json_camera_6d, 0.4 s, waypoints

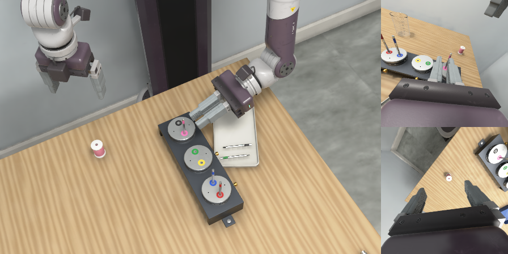R -238 -82 976, 4 54 84, 98 13 -13, 94. L 18 -18 1045, -81 59 -1, -54 -73 42, 16. Camera 983, -4 -54 -84
{"right": {"position": [-0.238, -0.082, 0.976], "rotation": [0.184, -0.834, 0.521, 0.982, 0.133, -0.134], "gripper": 0.094}, "left": {"position": [0.018, -0.018, 1.045], "rotation": [-0.237, -0.343, -0.909, -0.539, -0.732, 0.417], "gripper": 0.016}}

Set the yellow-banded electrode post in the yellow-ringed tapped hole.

{"right": {"position": [-0.239, -0.083, 0.976], "rotation": [0.183, -0.833, 0.522, 0.982, 0.132, -0.135], "gripper": 0.094}, "left": {"position": [0.038, -0.022, 1.039], "rotation": [0.072, -0.044, -0.996, -0.948, -0.314, -0.054], "gripper": 0.016}}
